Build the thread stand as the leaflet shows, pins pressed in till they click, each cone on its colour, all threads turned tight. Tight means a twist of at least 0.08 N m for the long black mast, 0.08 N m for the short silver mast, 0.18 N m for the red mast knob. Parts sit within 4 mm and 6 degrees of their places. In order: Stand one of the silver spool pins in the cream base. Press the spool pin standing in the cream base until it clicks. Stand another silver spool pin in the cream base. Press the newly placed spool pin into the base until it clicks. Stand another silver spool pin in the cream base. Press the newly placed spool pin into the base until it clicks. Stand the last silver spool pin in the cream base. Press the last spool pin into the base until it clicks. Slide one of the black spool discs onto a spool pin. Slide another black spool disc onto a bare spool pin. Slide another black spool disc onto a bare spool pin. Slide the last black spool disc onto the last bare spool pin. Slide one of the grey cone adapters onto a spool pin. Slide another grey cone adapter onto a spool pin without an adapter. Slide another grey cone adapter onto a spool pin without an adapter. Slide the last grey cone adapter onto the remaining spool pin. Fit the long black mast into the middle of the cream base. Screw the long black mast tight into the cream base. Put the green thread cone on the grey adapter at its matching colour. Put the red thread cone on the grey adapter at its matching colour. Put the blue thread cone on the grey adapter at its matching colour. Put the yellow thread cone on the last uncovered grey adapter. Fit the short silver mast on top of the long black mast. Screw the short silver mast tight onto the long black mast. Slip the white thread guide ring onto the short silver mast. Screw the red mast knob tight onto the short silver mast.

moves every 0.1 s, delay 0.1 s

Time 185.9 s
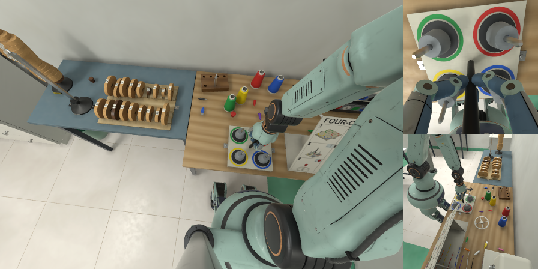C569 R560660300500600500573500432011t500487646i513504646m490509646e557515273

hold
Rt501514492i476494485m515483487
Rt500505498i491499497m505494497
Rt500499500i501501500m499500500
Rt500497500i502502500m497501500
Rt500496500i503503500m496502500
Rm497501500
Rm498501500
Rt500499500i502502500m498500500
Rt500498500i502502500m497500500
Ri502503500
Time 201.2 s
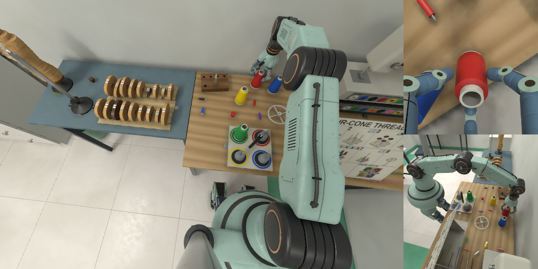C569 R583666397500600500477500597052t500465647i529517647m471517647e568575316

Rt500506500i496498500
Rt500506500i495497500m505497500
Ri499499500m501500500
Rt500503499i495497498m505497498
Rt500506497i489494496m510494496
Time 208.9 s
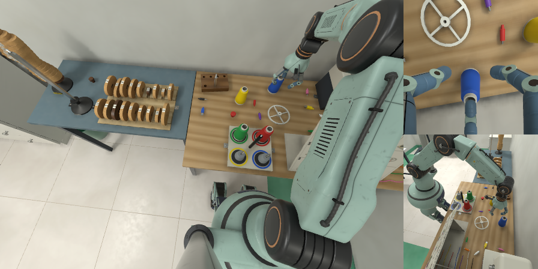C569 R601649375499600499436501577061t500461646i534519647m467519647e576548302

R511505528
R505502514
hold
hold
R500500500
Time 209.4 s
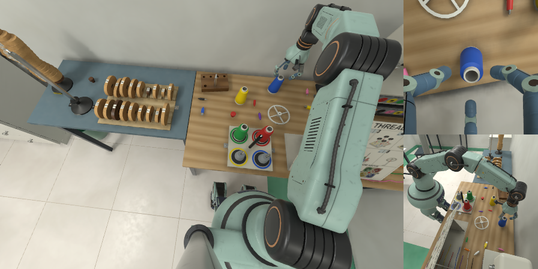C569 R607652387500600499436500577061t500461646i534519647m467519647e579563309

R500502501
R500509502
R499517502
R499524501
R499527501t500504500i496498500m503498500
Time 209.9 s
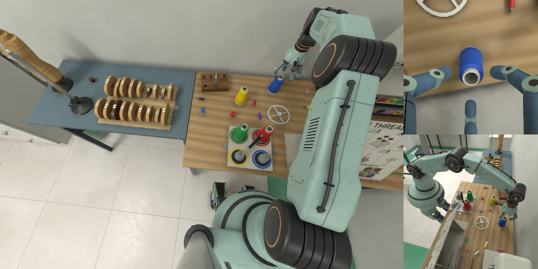C569 R606655388500600499436500577061t500461646i534519647m467519647e579565310

R500523500t500503500i495497499m505497499
R500517500t500503500i497498500m503498500
R500508500t500503500i495497499m505497499
Rt500500501i500500501m500500501
Rt500500501i501501500m499501500
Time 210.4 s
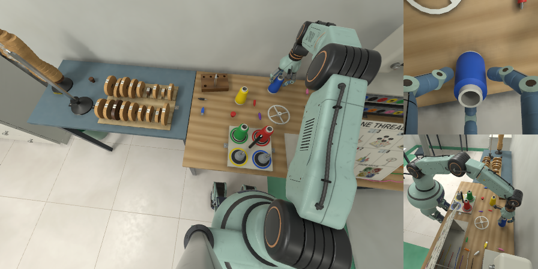C569 R606666388500600499436500577052t500465646i529517646m471517646e580571312

Rt500505500i496498500m504498500
hold
Rt500506499
Rt500506500i496498500m504498500
Rt500503499i497498499m502499499
Rt500506498i492495497m508495497
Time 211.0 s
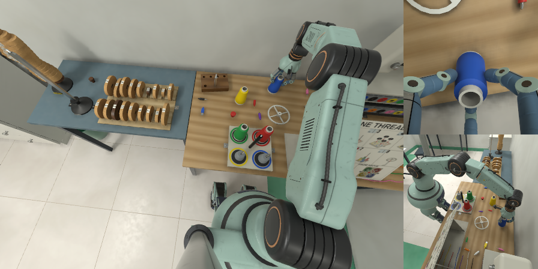C569 R606666388500600500436500577043t500471647i525515647m475515647e580571312

Rt500510496i487492495m513492495
Rt500511496i486492494m514492494
hold
hold
R500488497m512492495
R499476491
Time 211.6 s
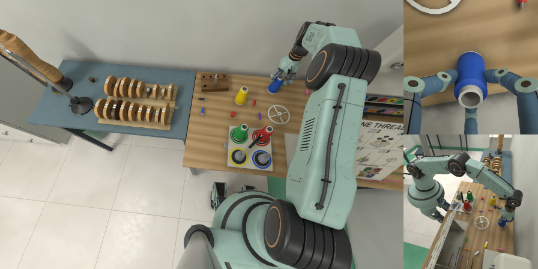C569 R606666388500600500436500577041t500472646i524514646m476514646e580571312

R497468476500501500500
R496468463500503500500
R496469455500505500500
R495472451500507500500
R495474450499507500500
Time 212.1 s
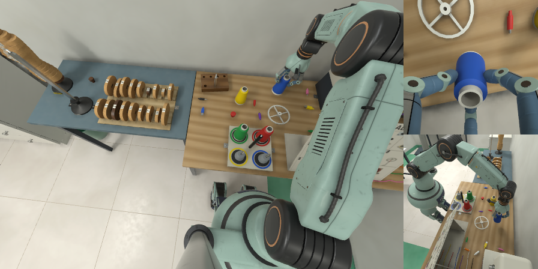C569 R605651373500600501439499580041t500472646i524514646m476514646e577547302

R495474450499507500500
R495474449499507500500
R494474449499508500500
R495476453499507500500
R496478458499506500500
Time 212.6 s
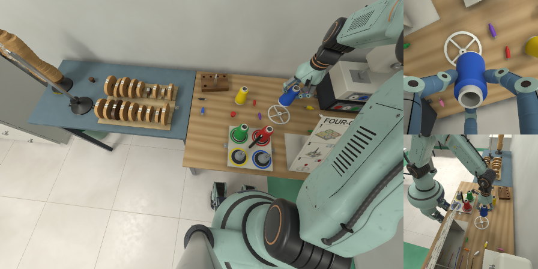C569 R601637346500600501451499587041t500472646i524514646m476514646e572524282

R497482467499505501500
R497488477499503501500
R499494488
hold
R500500501499500500500
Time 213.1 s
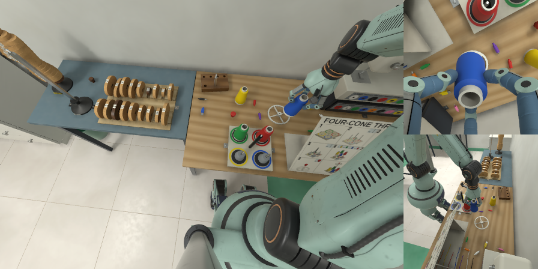C569 R599629331500600501457499590041t500472646i524514646m476514646e568514269

R500500501
hold
B497504500
B493512500
B488520500
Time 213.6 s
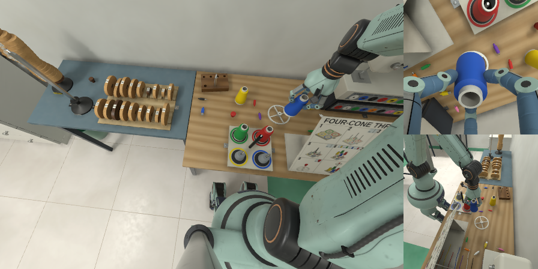C569 R599630331500600500457500590041t500472646i524514646m476514646e566515268

B485526500
B483530500
B482531500
B483529500
B485525500
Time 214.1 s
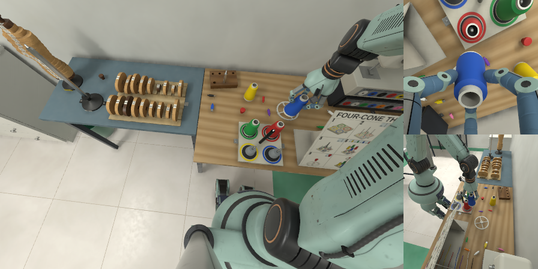C569 R599629331500600500457500590041t500472646i524514646m476514646e566514268

B489518500
B494510500
hold
hold
hold
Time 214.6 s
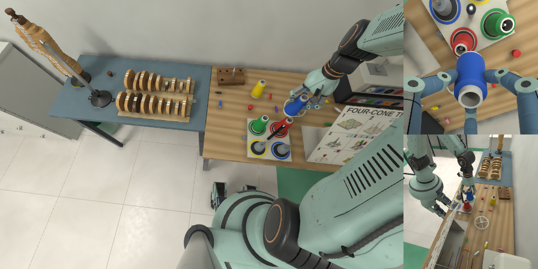C569 R599629331500600500457500590041t500472646i524514646m476514646e568514269

hold
hold
hold
hold
R499500486
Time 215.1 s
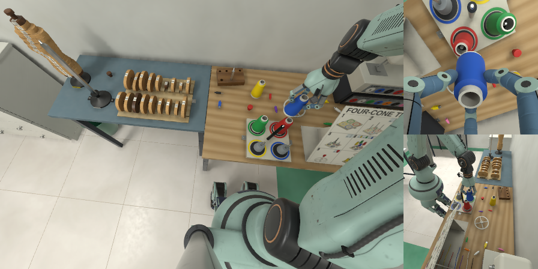C569 R599629331500600500457500590041t500472646i524514646m476514646e568514269

R498501471
R497501457
R496503448
R496505445
R496506449
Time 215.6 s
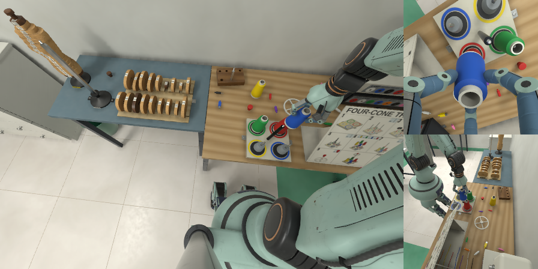C569 R598630314500600501457499590041t500472646i524514646m476514646e564509258

R496506460
R498505473
R499503487
R500501496
hold
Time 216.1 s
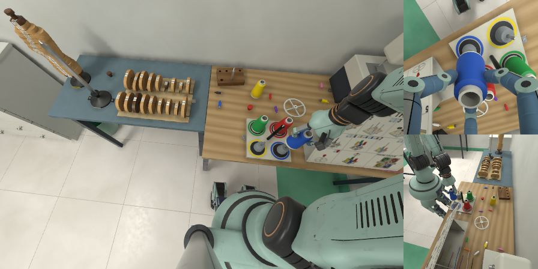C569 R596633295500600501457499590041t500472646i524514646m476514646e560506249

hold
R502504500
R503509499
R502513500
R501516500i488492495m513493495
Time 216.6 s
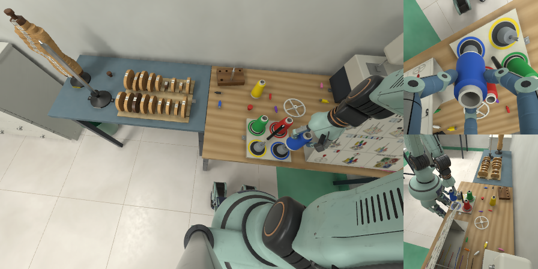C569 R597636295500600500457500590041t500472646i524514646m476514646e561506251

R500521500
R499527500
R499532500
R500534500
R500531500
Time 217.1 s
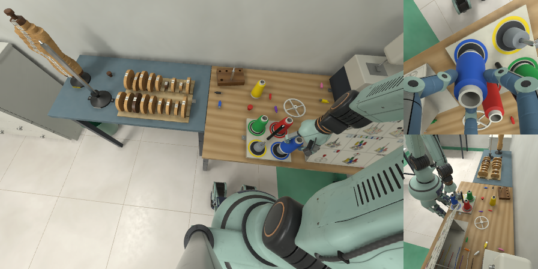C569 R596650295500600500457500590041t500472646i525514646m476514646e568511261

R500525500
R499518500
R499511500
R500504500
R500501500
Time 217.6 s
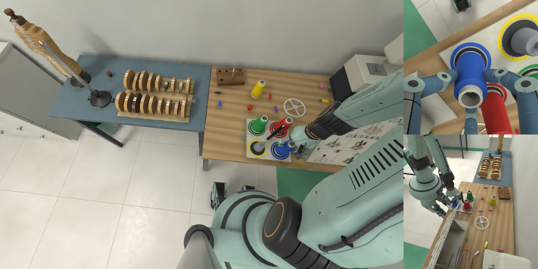C569 R596661295500600500457500590040t500472646i525514646m476515646e575517271

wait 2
Rt500505498i493496498m506496498
Rt500499500i499500500m501500500
Rt500498500i502501500m498501500
Rt500496500i504502500m497502500
Rm497502500
hold
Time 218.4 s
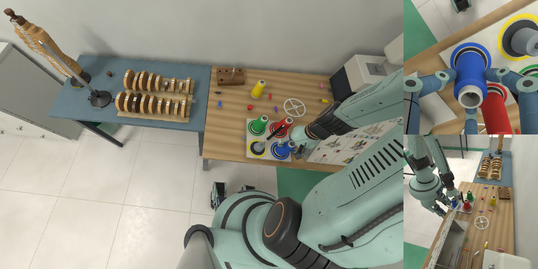C569 R596661295500600500457500590047t500468646i527515646m474516646e575517271

Rt500498500i502501500m498501500
Ri501501500
Rm498500500
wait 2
R500487500
R500471500t500496500i504503500m496502500
R500456500
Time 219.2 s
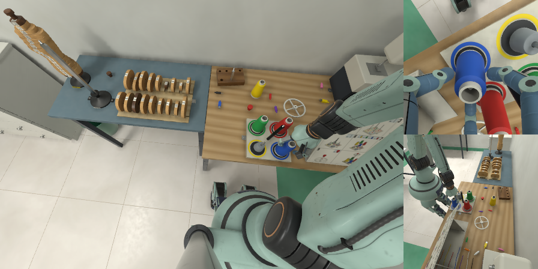C569 R596657295500600500457500590053t500465647i530517646m470517646e574516269

R499450503i503502500
R497454517499498500500m499501500
R494465533499495500500
R491482548500493500500
R489495556500492500500
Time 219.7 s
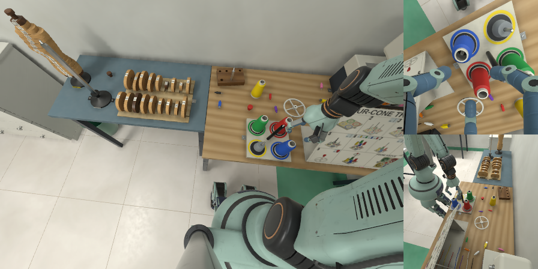C569 R595635305501600500453500588061t500462647i533519646m467519646e563508255

R489504557500492501500
R489508557501492501500
R488512557501492500500
R489514555501492500500
R489516556501492500500
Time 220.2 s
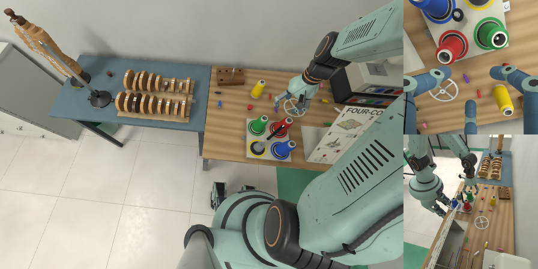C569 R589639338500600499439501579061t500462647i533519646m467519646e566519277

R489518555501493500500
R489518555501493500500
R490518554501492501500
R490518552501492501500
R491516549501493500500
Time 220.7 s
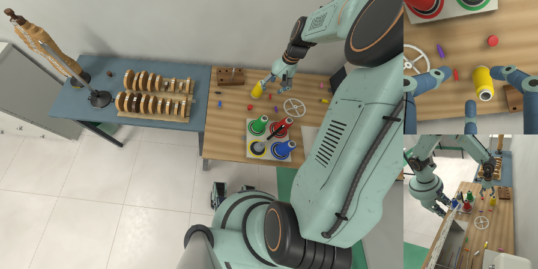C569 R584647365500600499430501571061t500462647i533519646m467519646e567533294

R492513539501495500500
R495509526501497500500
R498505513
hold
R500500501
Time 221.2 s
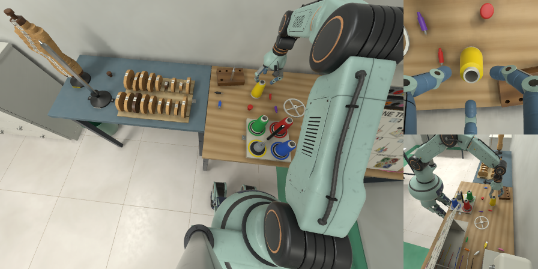C569 R581652380500600499425501566061t500462647i533519646m467519646e566548305

hold
R500501500
R500508501
R500516501
R500524501
R500527500t500504500i497498500m503498500
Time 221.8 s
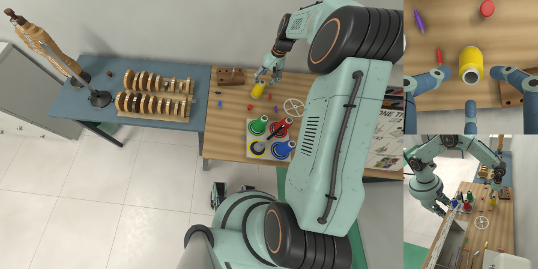C569 R581655380500600499425500566061t500462647i533519646m467519646e566550306

R500523500i496497499m504498499
R500516500i497498500m503498500
R500509500t500503499i495497499m505497499
Rt500501500i500500501m499500500
Rt500500501m500500501
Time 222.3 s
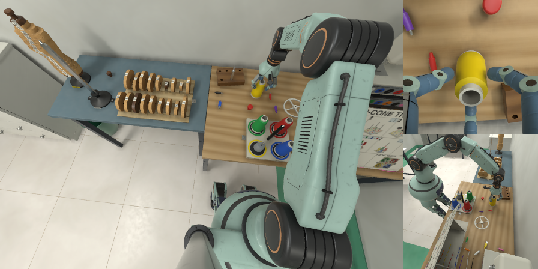C569 R581666380500600499425500566052t500466646i529517646m471517646e567556309

Rt500504501i497498501m503499501
Rm503498501
Rt500506500i495497500m504498500
Rt500506500i495497500m505497500
Rt500501500i499500500m505497500
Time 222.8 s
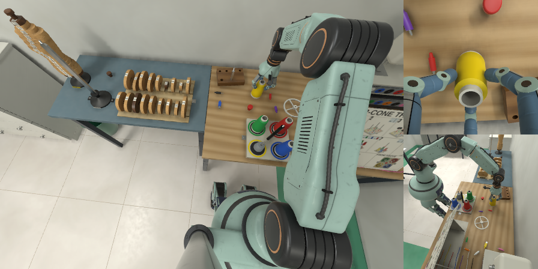C569 R581666381500600500425500566044t500471647i526515647m474515647e567556309

Rt500503499i497498499m502499499
Rt500507497i492495496m506496497
Rt500510496i488493495m510494496
Rm510494496
Rt500509497i488493496m511494496
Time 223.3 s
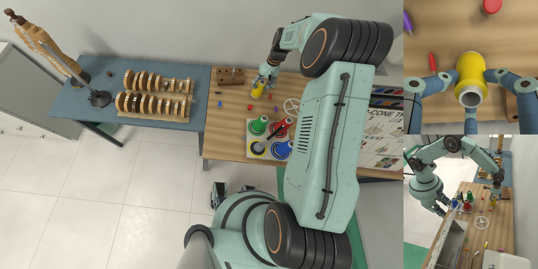C569 R581666381500600500425500566040t500473647i525514647m475514647e567556309

Rt500510497i487492495m512493495
Rt500511496i486491494m513492494
Rt500512496i485491494m514492494
R500497499
R499487497t500508497i489494496m509494497
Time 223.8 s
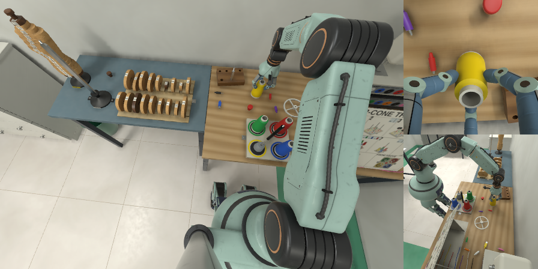C569 R581666380500600499425500566040t500473647i525514647m476514646e567556309

R499475492
R497465479
R496460465t500509497i488493495m511493496
R495461458500501500500t500511497i487492495m512493495
R494462454t500512496i485491494m514492494
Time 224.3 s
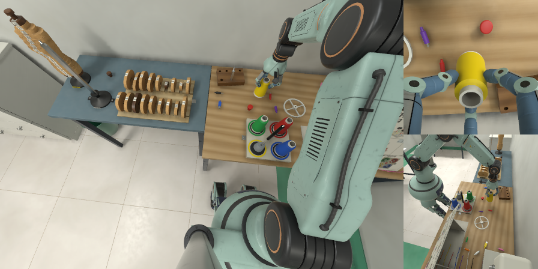C569 R579648367500600500425500567040t500473647i524514647m476514646e565536297

R494464454
R494465452499501500500
R494467451
R493472449499501500500
R493483446
